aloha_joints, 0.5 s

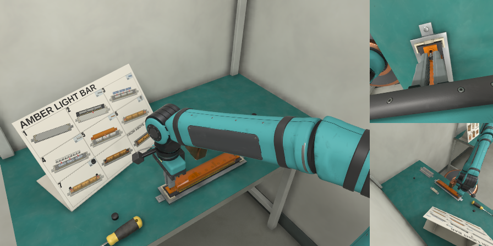R joints -13 -12 123 0 69 107, 499 98 56, 0 0 -100, 100 -8 0, 8. Camera 26 399 732, 62 -47 -63, -61 -79 -1
[-0.220, -0.215, 2.144, -0.001, 1.210, 1.871, 0.07]

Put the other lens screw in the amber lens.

[-0.220, -0.212, 2.157, -0.001, 1.194, 1.872, 0.00]
